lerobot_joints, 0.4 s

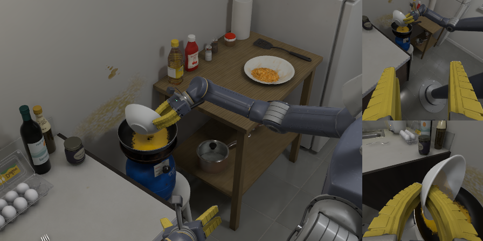R joints 52 22 -23 46 -111 75 -86, 842 -225 65, 47 77 -44, 82 -56 -11, 1. L joints 16 47 18 143 -112 107 -23, 380 248 286, 32 -78 -54, -79 -54 30, 110. Camera -25 911 1298, 41 -64 -65, -85 -53 -1
{"right_j1.pos": 51.9, "right_j2.pos": 21.6, "right_j3.pos": -22.8, "right_j4.pos": 45.5, "right_j5.pos": -111.2, "right_j6.pos": 74.9, "right_j7.pos": -86.2, "right_grip.pos": 1, "left_j1.pos": 15.6, "left_j2.pos": 46.6, "left_j3.pos": 18.0, "left_j4.pos": 142.8, "left_j5.pos": -112.2, "left_j6.pos": 107.0, "left_j7.pos": -22.7, "left_grip.pos": 100}

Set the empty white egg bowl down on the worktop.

{"right_j1.pos": 52.2, "right_j2.pos": 19.4, "right_j3.pos": -16.0, "right_j4.pos": 38.3, "right_j5.pos": -103.4, "right_j6.pos": 75.3, "right_j7.pos": -83.8, "right_grip.pos": 0, "left_j1.pos": 15.6, "left_j2.pos": 46.5, "left_j3.pos": 18.1, "left_j4.pos": 142.8, "left_j5.pos": -112.2, "left_j6.pos": 107.0, "left_j7.pos": -22.7, "left_grip.pos": 100}
